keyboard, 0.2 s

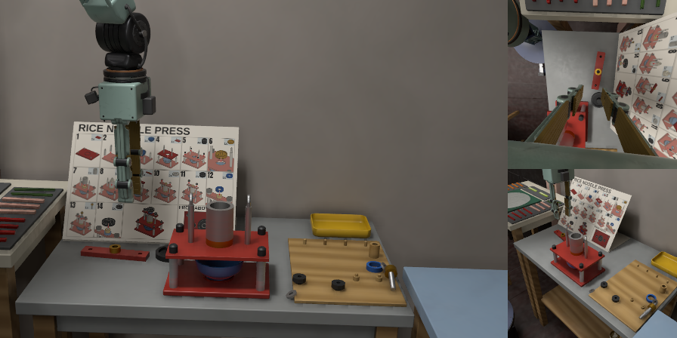R -260 468 1346, 2 100 -1, 11 1 99, 48. Camera 1406, 1 30 96, 100 -3 0

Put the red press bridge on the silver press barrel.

> a25 f34 w12 e1
